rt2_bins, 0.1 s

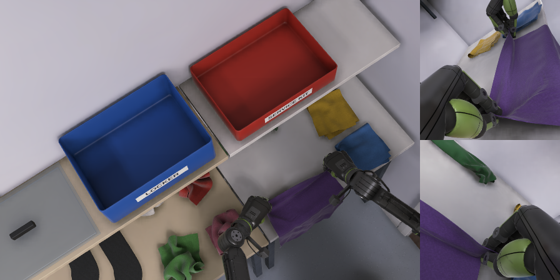R 574 -212 29, 24 0 -97, 97 -2 24, 0, tips 14 43 124, 22 52 126, 4 47 124, -13 47 122, -28 49 110. L 576 37 28, 13 -35 -93, -34 86 -37, 0, tips 12 -42 124, 22 -48 125, 2 -49 126, -12 -47 122, -28 -49 109. Base. Camera 156 321 1932, 36 -13 -92, -55 -83 -10

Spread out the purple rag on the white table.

0 127 127 129 128 128 128 255 128 128 128 128 128 128 128 128 128 128 128 128 128 128 128 127 128 129 128 128 128 255 128 128 128 128 128 128 128 128 128 128 128 128 128 128 128 132 128 128
